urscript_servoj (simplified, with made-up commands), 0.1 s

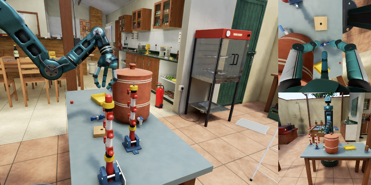R joints -3 24 109 -29 -110 -154, 476 -32 242, -18 -2 -98, -74 67 12, 32, tips 0 -24 152, 21 12 152, -21 12 153. Torso joints 736. Base. Camera 312 -816 456, 40 87 -30, 91 -40 4
servoj([-0.0488, 0.4234, 1.9034, -0.5071, -1.9228, -2.6891])
rq_move(200)
set_thumb([0.000, -0.024, 0.152])
set_index([0.021, 0.012, 0.152])
set_middle([-0.021, 0.012, 0.153])
set_torso([0.736])
set_base([0.000, 0.000, 0.0000])

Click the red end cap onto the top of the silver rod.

servoj([-0.1731, 0.3325, 1.9592, -0.5118, -1.8867, -2.6034])
set_base([0.000, 0.000, 0.0001])
